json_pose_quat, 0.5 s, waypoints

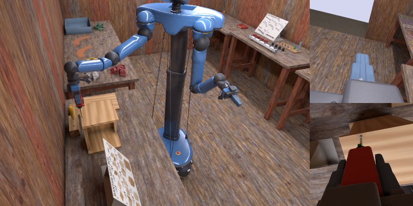R 725 -382 446, 1 1 -100, -75 -67 -1, 46. L 396 556 470, 67 69 -27, 72 -70 0, 0. Base. Camera 1630 504 1300, -75 -30 -60, -38 92 2
{"right": {"position": [0.725, -0.382, 0.446], "rotation": [0.005, -0.913, 0.408, -0.001], "gripper": 0.046}, "left": {"position": [0.396, 0.556, 0.470], "rotation": [0.234, -0.733, -0.310, -0.559], "gripper": 0.000}, "base": [0.000, 0.000, 0.000]}

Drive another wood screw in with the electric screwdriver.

{"right": {"position": [0.726, -0.382, 0.422], "rotation": [0.006, -0.911, 0.412, 0.009], "gripper": 0.036}, "left": {"position": [0.396, 0.556, 0.469]}}
